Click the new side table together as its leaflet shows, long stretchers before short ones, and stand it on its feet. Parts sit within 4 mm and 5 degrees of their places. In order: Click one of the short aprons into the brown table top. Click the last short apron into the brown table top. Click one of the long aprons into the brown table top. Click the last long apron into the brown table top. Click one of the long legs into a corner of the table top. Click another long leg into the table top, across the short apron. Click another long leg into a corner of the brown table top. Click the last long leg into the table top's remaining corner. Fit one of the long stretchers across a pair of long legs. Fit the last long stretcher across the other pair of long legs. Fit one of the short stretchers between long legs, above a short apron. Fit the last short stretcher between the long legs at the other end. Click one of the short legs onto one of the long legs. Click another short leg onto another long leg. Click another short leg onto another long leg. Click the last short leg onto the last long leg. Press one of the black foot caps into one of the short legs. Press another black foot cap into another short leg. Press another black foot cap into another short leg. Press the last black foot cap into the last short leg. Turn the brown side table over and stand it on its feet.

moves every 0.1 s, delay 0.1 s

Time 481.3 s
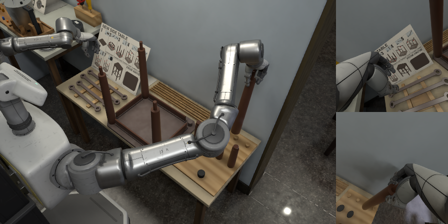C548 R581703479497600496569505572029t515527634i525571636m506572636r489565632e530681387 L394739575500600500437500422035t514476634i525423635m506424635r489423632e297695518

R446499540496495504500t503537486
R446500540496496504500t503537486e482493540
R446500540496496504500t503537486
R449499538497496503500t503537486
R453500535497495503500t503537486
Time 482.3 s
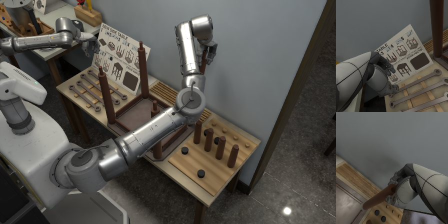C548 R536707514488598484557520579029t515527634i525571636m506572636r489565632e515680418 L394739575500600500437500422035t514476634i525423635m506424635r489423632e297694518

Rt502537486
Rt502537486
Rt502537486
R500499498t502537486
Rt502537486
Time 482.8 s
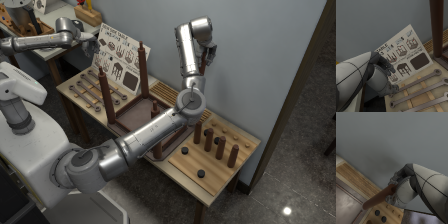C548 R536708514488598484557520579029t515527634i525571636m506572636r489565632e515681418 L394739575500600500437500422035t514476634i525423635m506424635r489423632e297694518

Rt502537486
R501499497t502537486
Rt501537486
Rt501537486
Rt501537486
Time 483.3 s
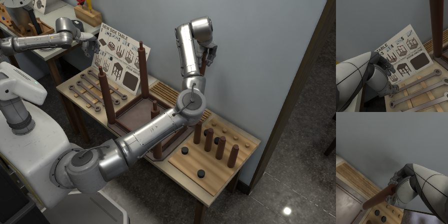C548 R537709514488598484557520579029t515527634i525571636m506572635r489565632e515681417 L394739575500600500437500422035t514476634i525423635m506424635r489423632e297694518

Rt501537486
R500503500t501537486
R500511501t501537486
R500516501499500500500t501537486
R500514500t501537486m500486495
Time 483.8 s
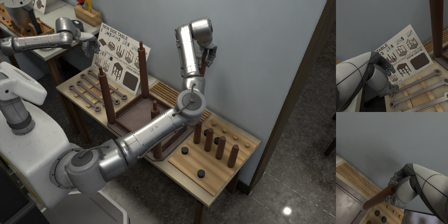C548 R537711515488598484557520579029t515527634i525571636m506572636r489565632e515682418 L394739575500600500437500422035t514476634i525423635m506424635r489423632e297694518

R499509498t501537486
R497504494t501537486
R495500491501500500500t500537486
R494499490t500537486e506501490
R493500488502500499500t500537486
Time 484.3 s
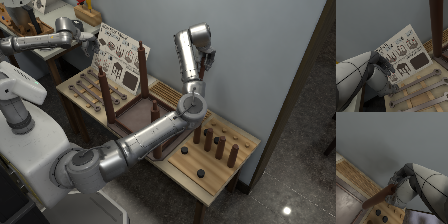C548 R535716513489598484558520579029t515527634i525571636m506572636r489565632e516686416 L394739575500600500437500422035t514476634i525423635m506424635r489423632e297694518

R491499484504500497500t500537486
R488499480506500496500t500537486
R485500477508500495500t500537486
R485502478508500496500t500537486
R487504481506500497500t500537486
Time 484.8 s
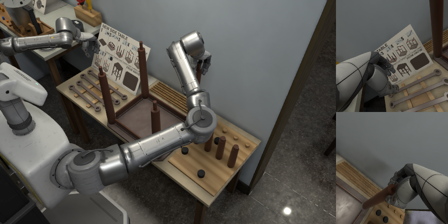C548 R530716506496600493559508581029t515527634i525571636m506572636r489565632e524689403 L394739575500600500437500422035t514476634i525423635m506424635r489423632e297695518

R491507487504500498500t500537486
R496510494t500537486
R500512497t500537486
R500512499t499537486
R500510499t499537486
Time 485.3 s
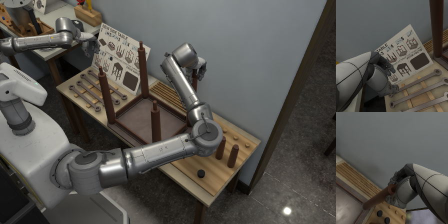C548 R526721501500600500559500581029t515527634i525571636m506572636r489565632e527695395 L394739575500600500437500422035t514476634i525423635m506424635r489423632e297695518

R500512498t499537486
R501513499t499537486m500487495
R502512499t504538485
Rt504538485
Rt504538485
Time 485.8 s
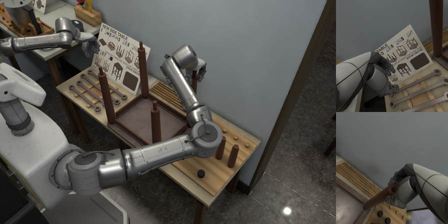C548 R526722501500600501559500581029t515527634i525571635m506572635r489565632e527696395 L394739575500600500437500422035t514476634i525423635m506424635r489423632e297695518

Rt504538485
R500508498t504538485
R500502498t504538485
R500499498t504537485
R500497498500500500500t504538485
R499496498t504538485
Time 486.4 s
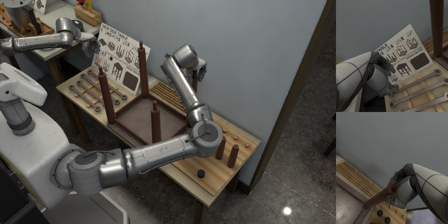C548 R527721501500600500559501581029t515527634i525571636m506573635r489565632e527696395 L394739575500600500437500422035t514476634i525423635m506424635r489423632e297695518

Rt504538485
Rt504538485
Rt504537485
Rt504537485
R500498498t502520495i499487497m500493498
R500499498t500500501i500499500m500499500
Rt500499500i500501500m500501500r500501500
R500498498
R500492498t500500499i499500499m500500499r500502500e500492502
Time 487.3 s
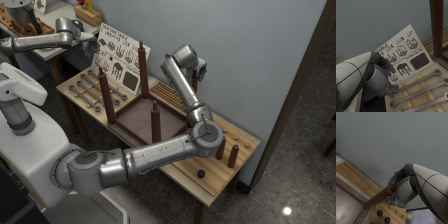C548 R526721501500600500559500581033t514525634i525573636m506574636r489565632e527695395 L394739575500600500437500422035t514476634i525423635m506424635r489423632e297695518

R500481499t500499499i499500499m500500499r500502500
R500465498t499496499i500504499m500504499r500505500
R500448498t499494500i500509500m500508500r500511500
R507448487501499500500t499493501i500510500m500510500r500515500
R519462469500498500500m500506500r500512500
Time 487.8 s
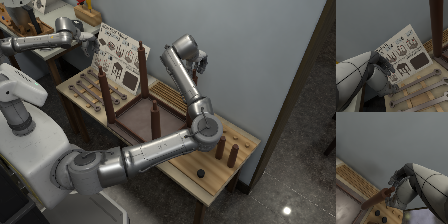C548 R527707500500600500559500581042t514521633i525578635m506579635r489572632e527687396 L394739575500600500437500422035t514476634i525423635m506424635r489423632e297695518

R531481452500496500500m500502500r500508499
R537496443500496500500e515500445
R538504440500496500500r500501500e512501441
R537506440499495500500
R536507442499495501500
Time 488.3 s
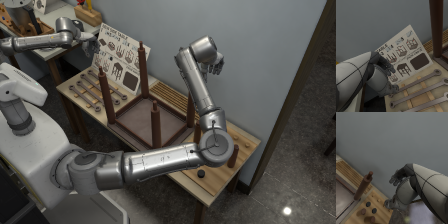C548 R541698477500600501554499584052t513516634i525585635m507585635r489586631e532683373 L394739575500600500437500422035t514476634i525423635m506424635r489423632e297695518

R535506445499496501500
R530505452500497500500
R523503463500497500500
R515502475
R509501485499499500500
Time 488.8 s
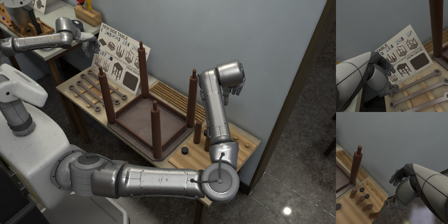C548 R557701451500600501547499588052t513516634i525585635m507585635r489585632e532683346 L394739575500600500437500422035t514476634i525423635m506424635r489423632e297695518

R505500492
hold
hold
R499499499
hold
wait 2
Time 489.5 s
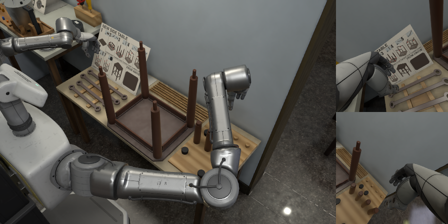C548 R560701446500600500546500589052t513516634i525585635m507585635r489585632e531682343 L394739575500600500437500422035t514476634i525423635m506424635r489423632e297695518

R499499500
hold
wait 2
B499497505
B496488519
R499500499 B492476537
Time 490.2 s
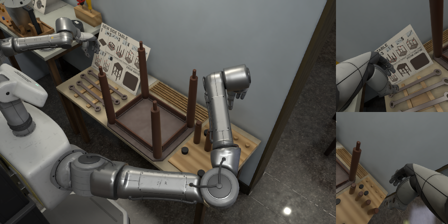C548 R560701447500600500546500589052t513516634i525585635m507585635r489585632e531682343 L393739575500600500437500422035t514476634i525423635m506424635r489423632e296695517

R500500497 B489466551
B488462558
B488463557
B490470548
B494480532
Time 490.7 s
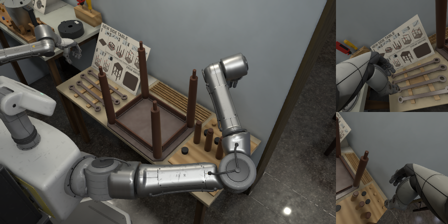C548 R555701464500600500530500596052t513516634i525585635m507585635r489585632e546682357 L369738560500600500452500412035t514476634i525423635m506424635r489423632e284695486

hold
hold
hold
hold
hold
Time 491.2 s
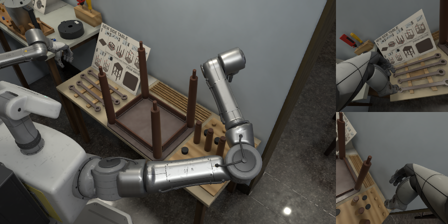C548 R553702470500600500524500597052t513516634i525585635m507585635r489585632e550683362 L362739555500600500457500410035t514476634i525423635m506424635r489423632e281696477

hold
hold
hold
hold
L507507504500502500500
L516517510500504500500
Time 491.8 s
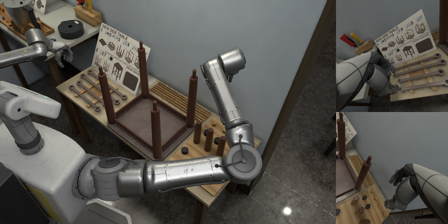C548 R553701470500600500524500597052t513516634i525585635m507585635r489585632e550682362 L362739555500600500457500410035t514476634i525423635m506424635r489423632e281695477

L527530519500506500500
L535539524501508500500
L540546527501509500500
L542547529501510499500
L543548529501510500500
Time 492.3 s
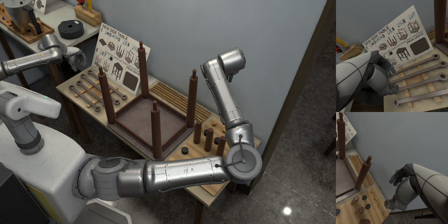C548 R553702470500600500524500597052t513516634i525585635m507585635r489585632e550682362 L377756565500600499446499416035t514476634i525423635m506424635r489423632e295710487

L542548529501510500500
L540546527502509500500
L536544525502508499500
L525539517502505499500
L513533509502503500500
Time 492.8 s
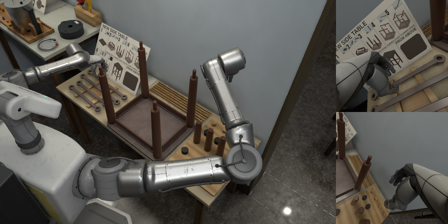C548 R553702470500600500524500597052t513516634i525585635m507585635r489585632e550682362 L399781580500600499432499426035t514476634i525423635m506424635r489423632e323724496

L504522503
L501513500
L499505500
hold
L499499499
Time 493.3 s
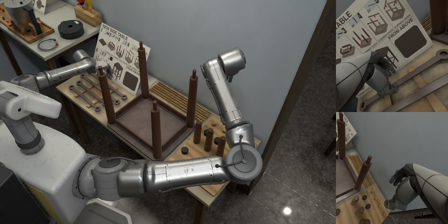C548 R553701470500600500524500597052t513516634i525585635m507585635r489585632e550682362 L403792583500600500430500428035t514476634i525423635m506424635r489423632e331729496

hold
L499500499t500498500i500502500m500502500r500502500
L499508499t501495500i500505500m500505500r500506500e505501501
L499515499i500505500
L499517499t501496500i500505500m500505500r500506500
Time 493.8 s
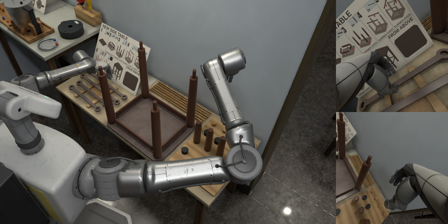C548 R553701470500600500524500597052t513516634i525585635m507585635r489585632e550682362 L403793583500600500430500428031t515473634i525426635m506426635r489425632e331729496

L499514498t501497500i500505500m501505500r500506500
L499510498500500499500t500497500i500505500m501505500r500506500
L499506499t500497500i500506500m500505500r500506500
L499503500t501497500i500506500m500505500r500506500
Lt501496500i500506500m500505500r500506500
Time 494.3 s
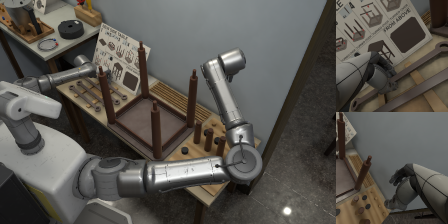C548 R553701470500600500524500597052t513516634i525585635m507585635r489585632e550683362 L402800582501600500430500428018t515468634i525434636m507434635r489435632e333732495

Lt500501500i500501500m500505500r500500499
Lt500495499i499503499m500501499r500502499
Lt502484496i498508497m500502498r500503499
Lt503475492i498513495m499505497r500503499
L500498499t503473490i498514494m499507497r500504498
L500489499t503474490i498515494m499508497
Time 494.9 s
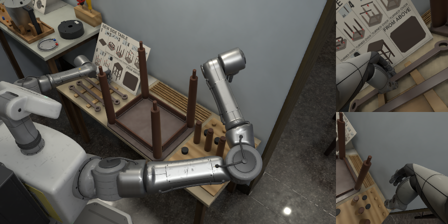C548 R553702470500600500524500597052t513516634i525585635m507585635r489585632e550683362 L402800583501600500430500428013t516467634i525438636m507437635r489438632e333732495

L500475499t503474491
L499456498t502474491m500507497
L501442497t502474491
L502434497501500499500t502474490
L503431496501500499500t502474490e489469506
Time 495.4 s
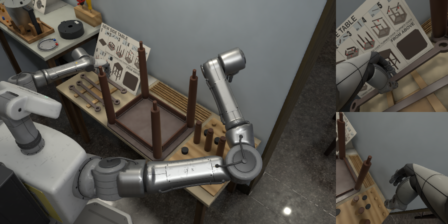C548 R553701470500600500524500597052t513516634i525585635m507585635r489585632e550683362 L403785582501600500431501428012t516467634i526438635m506438635r488438631e328726496

L503431496501500499500t502474490e491466506
L503430496501500498500t502474491
L503430495501500498500t502474491
L503430495501500499500t502474491
L504430495501501499500t502474490
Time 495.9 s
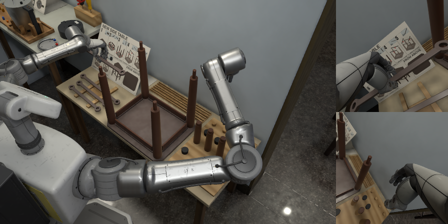C548 R553702470500600500524500597052t513516634i525585635m507585635r489585632e550682362 L404749580503600504431505428012t516467634i526438635m506438635r488438631e322710499

L505429495501501498500t502474490
L509431493502500498500t502474490
Re500502503 L514433489502500498500t502474491e513468505
L523439484502500499500t502474491e518470505
L531445479502500499500t502474491e523474505
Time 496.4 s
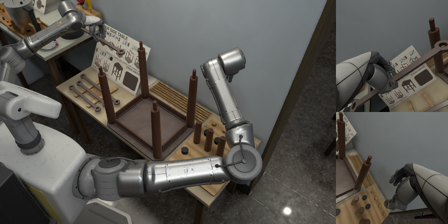C548 R553701470500600500524500597052t513516634i525585635m507585635r489585632e550683362 L409713577506600507431509428012t516466634i526438635m506438635r488438631e324693501

L542457474502500498500t502474490e527481505
L550469470502501498500t502474490
L555482467502501498500t502474490
L557493466502500498500t502474491
L558500466502500498500t502474491
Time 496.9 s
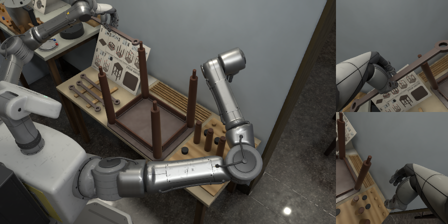C548 R553702470500600500524500597052t513516634i525585635m507585635r489585632e550682362 L432693563509599510431514429012t516466634i526438635m506438635r488438631e338684503

L558504465t502474491
L558506465502500498500t502474490e542503500
L558507465502500498500t502474490e544503498
L557505466502500498500t502474490e547503495
L556506466502500498500t502474491e547502493
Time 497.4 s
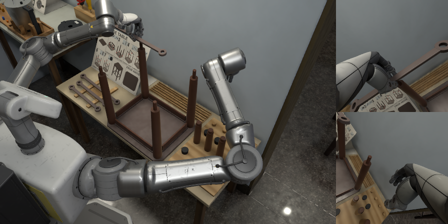C548 R553702470500600500524500597052t513516634i525585635m507585635r489585632e550682362 L463695545512598514432518429012t516467634i526438635m506438635r488438631e359685503

L554506468t502474491
L550505470502501498500t502474491
L538509476t502474490
L525509484t502474490
L512509492t502474490
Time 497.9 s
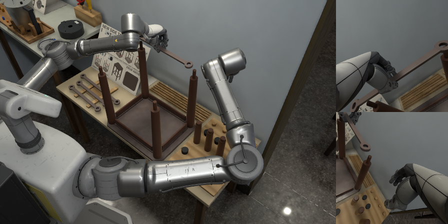C548 R554702470500600500524500597052t513516634i525585635m507585635r489585632e550682362 L491699529514598516432521430012t516467634i526438635m506438635r488438631e382686498

L503508497t502474490
L499504499t501474491
Lt501474491
L498499499500500499500t501474491
Lt501474490
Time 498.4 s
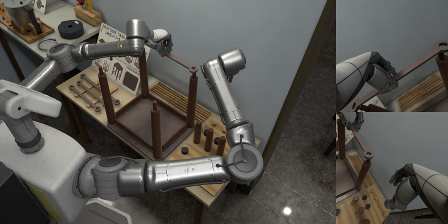C548 R553702470500600500524500597052t513516634i525585635m507585635r489585632e550682362 L494703527514598516432522430012t516467634i526438635m506438635r488438631e385688497

Lt501474490
L499498500t501474490
Lt501474490
L499498500499499501500t501474491i496515494
L499498502498498502500t501474491
